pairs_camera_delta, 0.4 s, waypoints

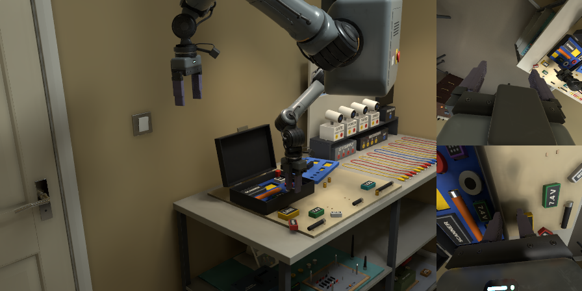R 300 169 1813, 4 95 30, 66 20 -72, 33. L -87 -141 1352, 4 96 29, 44 -28 85, 94. Base. Camera 803, -4 -96 -29

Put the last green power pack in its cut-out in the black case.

R: position x=+75 y=+38 z=-71 rotation rx=-0.1 ry=+0.0 rz=-0.1 grip=+14 | L: position x=+0 y=+0 z=+0 | base forward=+0 left=+0 turn_left=+0.0
